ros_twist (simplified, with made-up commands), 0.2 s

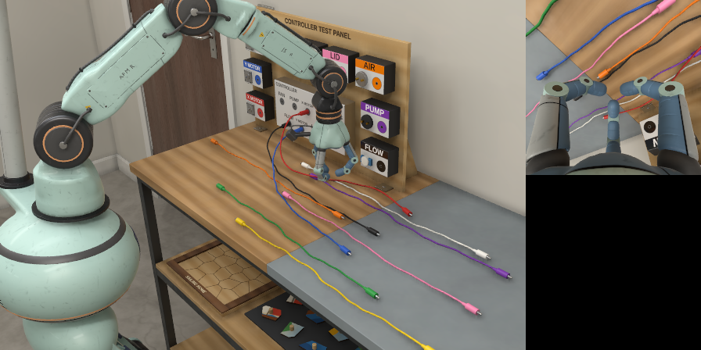R 519 -238 105, 1 0 -100, 94 34 1, 23, tips 0 -19 133, 17 9 133, -17 10 133. Base. Camera -431 -1259 828, 53 72 -45, 79 -62 -7

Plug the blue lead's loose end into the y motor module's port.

twist: {linear: {x: -0.086, y: -0.132, z: 0.006}, angular: {x: 0.02, y: -0.01, z: -1.36}}
gripper: {position: 0.023}
thumb: {thumb_x: 0.000, thumb_y: 0.000, thumb_z: 0.000}
index: {index_x: 0.000, index_y: 0.000, index_z: 0.000}
middle: {middle_x: 0.000, middle_y: 0.000, middle_z: 0.000}
cmd_vel: {linear: {x: 0.000, y: 0.000}, angular: {z: 0.00}}
